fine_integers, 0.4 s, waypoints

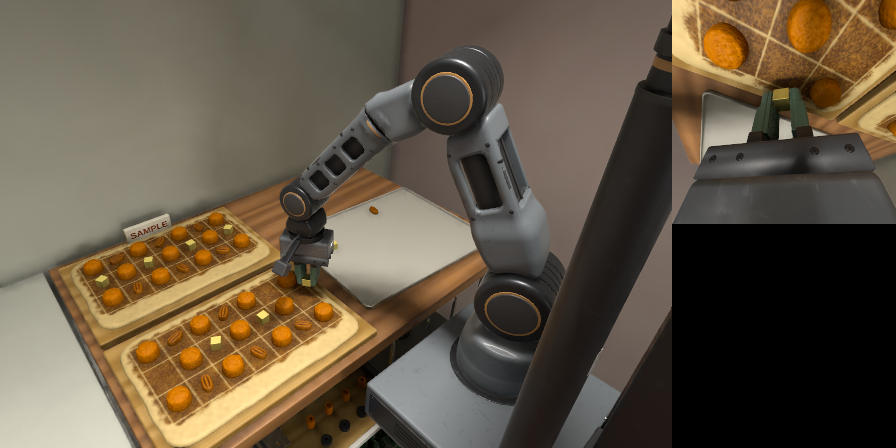R 430 117 70, 0 -1 -100, 81 59 -1, 17. Base. Camera -134 545 670, 62 -55 -56, -66 -75 1
43005,11703,6989,14238,27929,-162,1688,0,0,0

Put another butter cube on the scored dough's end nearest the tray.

42713,13020,4416,13595,28339,-168,1590,-4,0,2
